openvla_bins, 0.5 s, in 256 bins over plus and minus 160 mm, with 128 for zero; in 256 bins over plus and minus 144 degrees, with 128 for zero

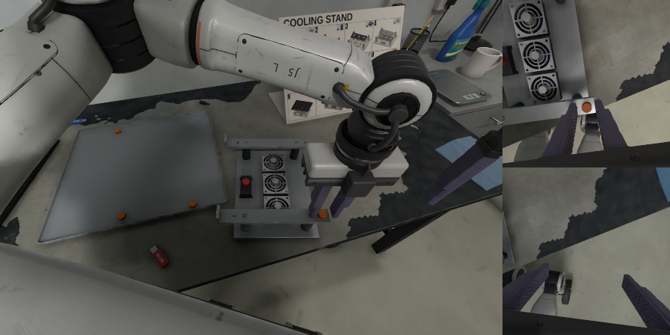R 366 59 336, 0 62 78, 97 20 -16, 128. L 144 84 417, 0 63 78, 100 -1 0, 32. Base. Head 15 52. Camera 468, 0 -62 -78

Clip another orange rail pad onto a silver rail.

128 128 128 128 128 128 255 56 110 116 128 127 127 63 128 128 128 128 128
